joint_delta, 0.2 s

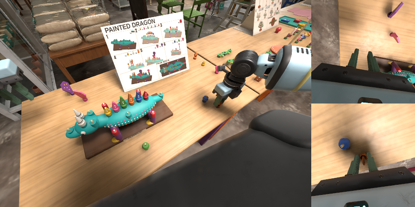R joints 112 83 -96 116 83 -78 31, 403 -439 26, -1 0 -100, 5 -100 0, 23. L joints 139 37 -112 76 -72 83 42, 611 280 163, 0 -1 -100, 12 -99 1, 27. Torso joints 365. Base. Camera 197 -29 478, 56 -24 -80, -39 -92 0

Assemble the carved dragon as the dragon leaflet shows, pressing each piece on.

R498501499503496504502480 B500500500
